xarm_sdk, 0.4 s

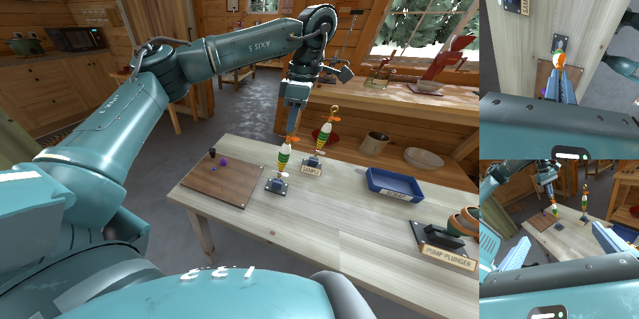R 288 -308 364, 54 79 -28, 83 -56 3, 110. L 512 98 253, 0 0 -100, -100 -7 0, 4. Base. Head 28 41. Camera 104 39 474, 66 35 -66, 47 -88 0
right.set_servo_cartesian([288.2, -307.9, 363.5, 173.4, -73.5, 62.4])
right.set_gripper_position(850)
left.set_servo_cartesian([512.4, 97.6, 253.3, -179.9, -0.1, -86.2])
left.set_gripper_position(29)
base.move(0.0, 0.0, 0.0)
head.move(28.0, 41.3)

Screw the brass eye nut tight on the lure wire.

right.set_servo_cartesian([288.2, -308.0, 363.5, 173.3, -73.5, 62.4])
left.set_servo_cartesian([512.3, 97.7, 253.3, -179.9, -0.1, -71.3])
left.set_gripper_position(237)
base.move(0.0, 0.1, 0.0)
head.move(27.8, 41.3)
